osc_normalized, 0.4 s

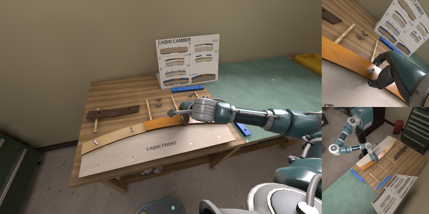R 450 -213 57, 0 0 -100, 99 -13 0, 49, tips 15 12 124, 24 76 125, 6 76 125, -10 42 56, -22 42 51. Base. Head -13 50. Camera 127 -22 569, 63 -14 -76, -23 -97 0

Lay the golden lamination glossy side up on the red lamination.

[-0.002, 0.002, 0.139, 0.000, 0.000, 0.000, -0.30, 0.000, -0.045, 0.001, 0.001, 0.058, 0.001, 0.000, 0.058, 0.001, 0.003, -0.007, 0.017, 0.000, 0.000, 0.000, 0.000, 0.000, 0.000, 0.000, 0.000]
